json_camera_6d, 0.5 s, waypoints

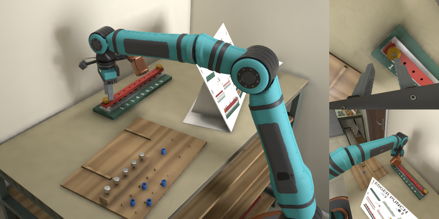R -215 -60 1496, 0 83 56, -37 -51 77, 38. Base. Camera 878, 0 -83 -55
{"arm": {"position": [-0.215, -0.060, 1.496], "rotation": [-0.928, 0.208, -0.308, -0.372, -0.515, 0.772], "gripper": 0.038}, "base": [0.000, 0.000, 0.000]}

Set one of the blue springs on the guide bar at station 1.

{"arm": {"position": [-0.126, -0.019, 1.402], "rotation": [-0.416, 0.505, -0.756, -0.909, -0.234, 0.344], "gripper": 0.030}, "base": [0.000, 0.000, 0.000]}
